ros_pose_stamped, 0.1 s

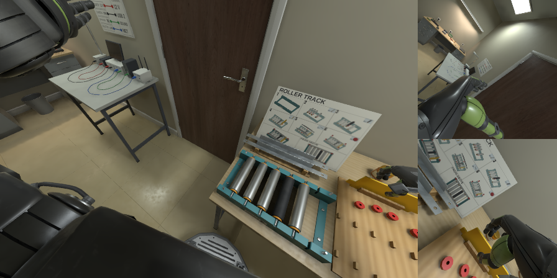R 512 -509 136, 15 -23 -96, 99 5 14, 44, tips 15 17 125, 24 76 125, 7 77 125, -10 40 66, -22 39 59. L 381 340 622, 99 -15 3, -14 -99 -2, 96, tips 15 12 123, 21 -106 124, 4 -106 125, -13 -107 122, -28 -104 102. Base. Head 20 48. Camera 95 26 628, 62 23 -75, 34 -94 0
right_pose: {position: {x: 0.5116, y: -0.5091, z: 0.1363}, orientation: {x: 0.690, y: 0.711, z: -0.030, w: 0.133}}
right_gripper: {position: 0.0440}
right_thumb: {thumb_x: 0.0150, thumb_y: 0.0172, thumb_z: 0.1247}
right_index: {index_x: 0.0239, index_y: 0.0759, index_z: 0.1253}
right_middle: {middle_x: 0.0066, middle_y: 0.0766, middle_z: 0.1251}
right_ring: {ring_x: -0.0097, ring_y: 0.0399, ring_z: 0.0657}
right_little: {little_x: -0.0216, little_y: 0.0392, little_z: 0.0591}
left_pose: {position: {x: 0.3811, y: 0.3404, z: 0.6225}, orientation: {x: 0.694, y: -0.058, z: 0.716, w: 0.045}}
left_gripper: {position: 0.0960}
left_thumb: {thumb_x: 0.0150, thumb_y: 0.0121, thumb_z: 0.1231}
left_index: {index_x: 0.0211, index_y: -0.1058, index_z: 0.1242}
left_middle: {middle_x: 0.0040, middle_y: -0.1063, middle_z: 0.1253}
left_ring: {ring_x: -0.0125, ring_y: -0.1069, ring_z: 0.1216}
left_little: {little_x: -0.0282, little_y: -0.1044, little_z: 0.1022}
base: {forward: 0.0000, left: 0.0000, turn_left: 0.000}
head: {pan: 0.348, tilt: 0.846}

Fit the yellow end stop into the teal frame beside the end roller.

right_pose: {position: {x: 0.5250, y: -0.5401, z: 0.1389}, orientation: {x: 0.736, y: 0.665, z: -0.068, w: 0.111}}
right_gripper: {position: 0.0436}
right_thumb: {thumb_x: 0.0149, thumb_y: 0.0174, thumb_z: 0.1247}
right_index: {index_x: 0.0239, index_y: 0.0757, index_z: 0.1252}
right_middle: {middle_x: 0.0066, middle_y: 0.0764, middle_z: 0.1250}
right_ring: {ring_x: -0.0097, ring_y: 0.0399, ring_z: 0.0659}
right_little: {little_x: -0.0214, little_y: 0.0392, little_z: 0.0591}
left_pose: {position: {x: 0.3817, y: 0.3406, z: 0.6219}, orientation: {x: 0.695, y: -0.059, z: 0.715, w: 0.044}}
left_thumb: {thumb_x: 0.0150, thumb_y: 0.0119, thumb_z: 0.1231}
left_index: {index_x: 0.0211, index_y: -0.1056, index_z: 0.1242}
left_middle: {middle_x: 0.0040, middle_y: -0.1062, middle_z: 0.1253}
left_ring: {ring_x: -0.0126, ring_y: -0.1069, ring_z: 0.1215}
